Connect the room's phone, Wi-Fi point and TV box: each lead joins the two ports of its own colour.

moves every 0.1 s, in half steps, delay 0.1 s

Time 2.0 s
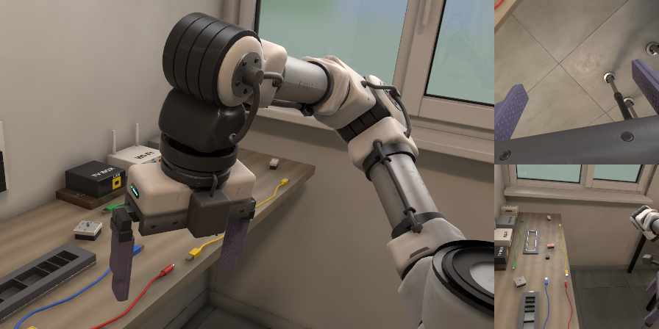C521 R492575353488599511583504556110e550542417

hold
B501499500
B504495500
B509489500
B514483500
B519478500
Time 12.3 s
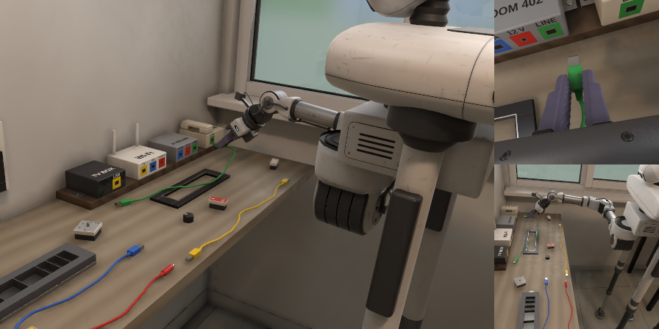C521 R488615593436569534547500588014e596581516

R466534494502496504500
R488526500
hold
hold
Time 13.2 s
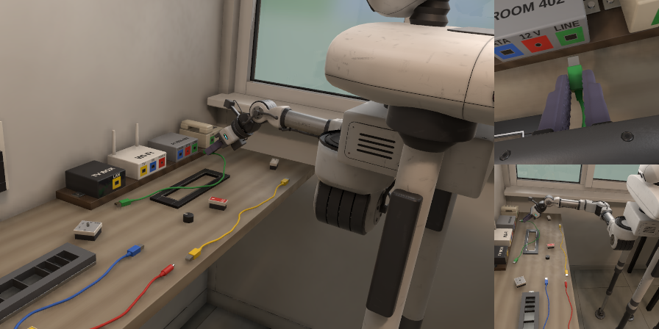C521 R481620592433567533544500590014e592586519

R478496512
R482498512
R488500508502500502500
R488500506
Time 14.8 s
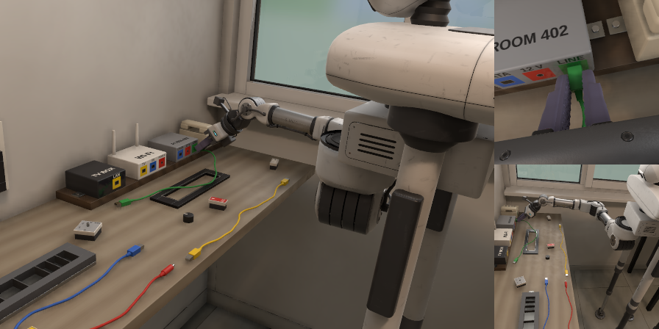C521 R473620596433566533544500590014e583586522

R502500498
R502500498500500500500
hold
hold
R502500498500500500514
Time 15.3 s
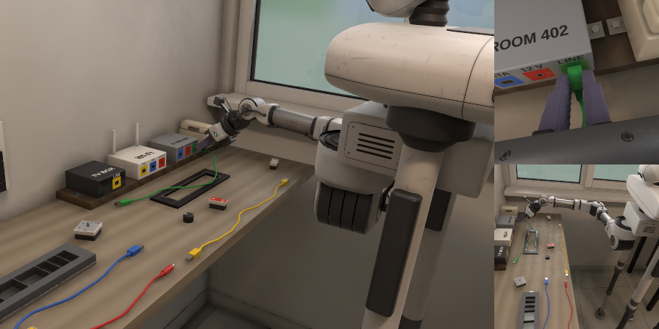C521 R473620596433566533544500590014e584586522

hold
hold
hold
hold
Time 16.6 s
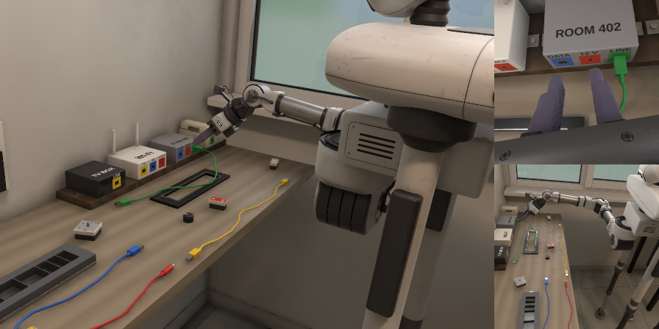C521 R474609582430567524532500595028e590581519

R452508392498464498500
R452506392498462498510
R454506394498462498500
R452506392500464498500
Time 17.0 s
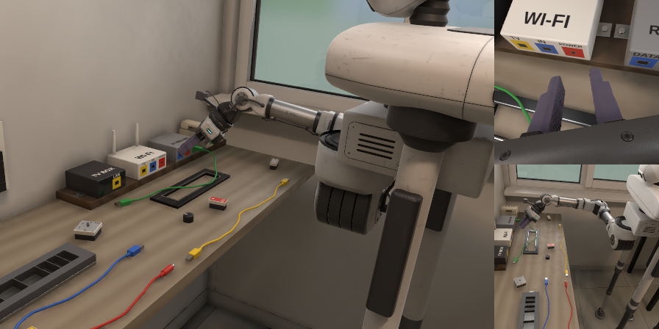C521 R463610557428569503504500600029e588583520

R454508392500464498500
R454506392500464500500
R454506394500464500500
R454508394500464500500
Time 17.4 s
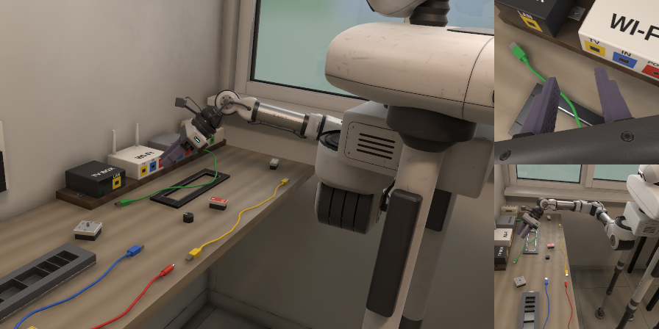C521 R454612535430570485479499598038e582586522

R456512402498466500500
R462518416498472500500
R470524440500480500500
R478526464500490500500
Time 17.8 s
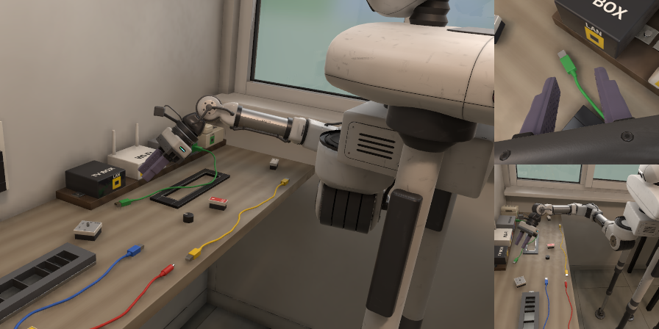C521 R446615517435570470458500591038e573589525

R488518486500496500500
hold
hold
hold
R488514490500498500500
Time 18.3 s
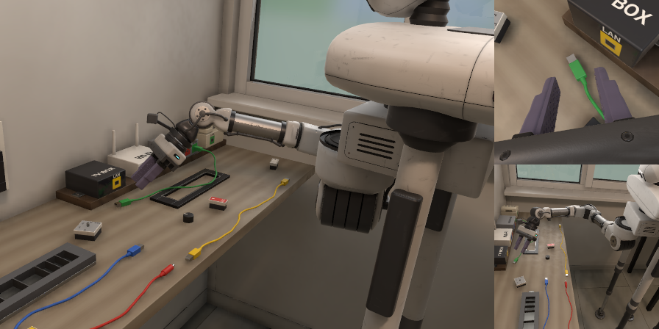C521 R444618514436570468455499589038e570590525

R478526480498494500500
R472540474498492500500
R476542480
R482540486500498500500
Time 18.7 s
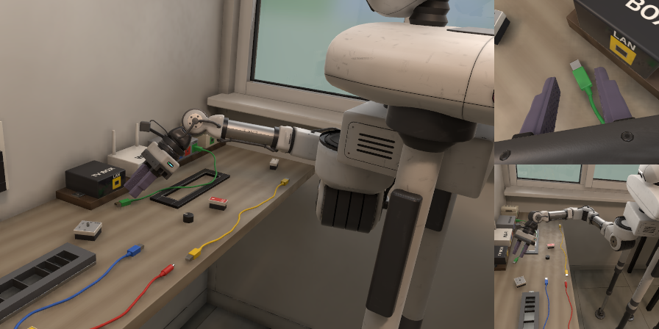C521 R439624510437569465452500588038e566593526

R490532492
R496520498
hold
R500502500
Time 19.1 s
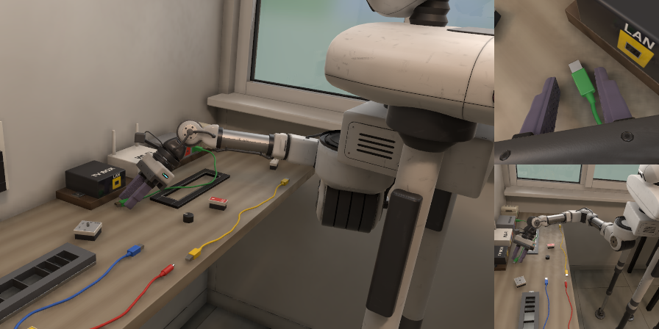C521 R438629509437570465452500587038e564596526

R500500500500498500462
hold
R500500500500500500500
hold
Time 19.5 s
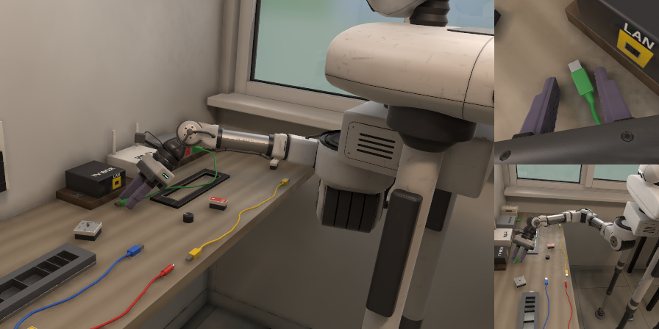C521 R438629509437569465451500587033e563596526

hold
hold
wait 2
R504480498
R510458498
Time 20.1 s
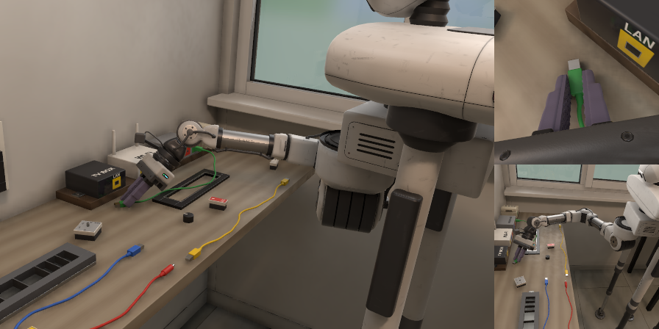C521 R438629509437569465451500587014e564596526

R514438508500502500500
R516436526500508500500
R528454558500516500500
R542478588500522500500
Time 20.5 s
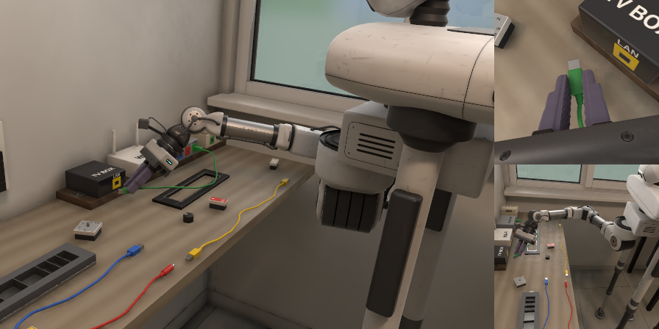C521 R440619510437570466453500588014e566591526

R552494606500526500500
R552496608500528500500
R552496608500528500500
R552496608500528500500
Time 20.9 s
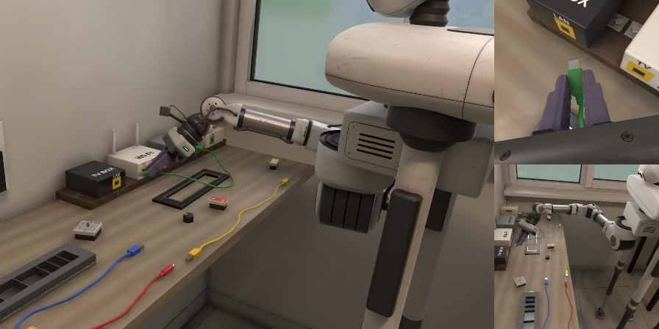C521 R449616530432570478469500595014e576589524

R552496608500528500500
R552496606500528500500
R554496606500528500500
R554496606502528500500
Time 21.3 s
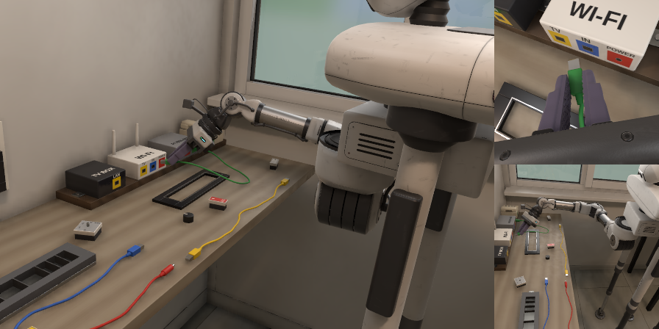C521 R460615551428569491488501599014e583589522

R554496608502528498500
R554496606500528498500
R554496606500528500500
R554496606500528500500
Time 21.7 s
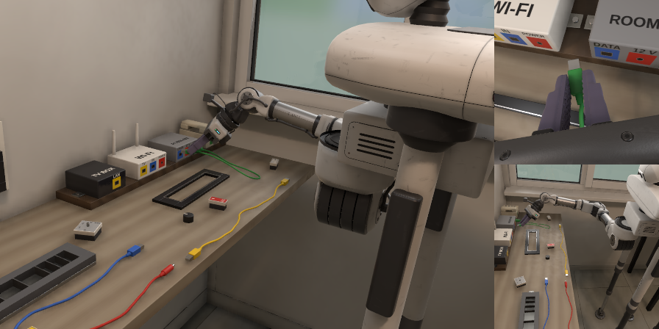C521 R471614573428570505507500600014e586587521

R554496606502528500500
R554496606502528498500
R554498606500528500500
R552500602500526500500
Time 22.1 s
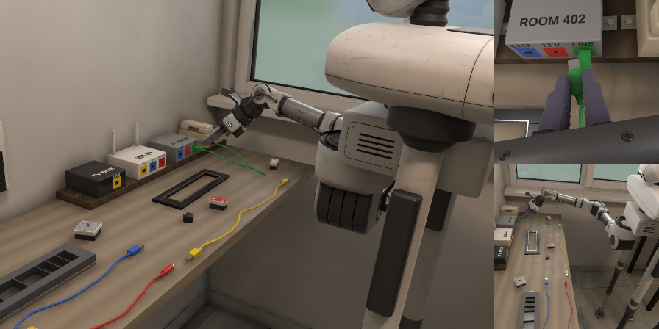C521 R482613595431569519526500596014e585586521

R544512592500524500500
R532524576502520498500
R516536550502514498500
R502538526
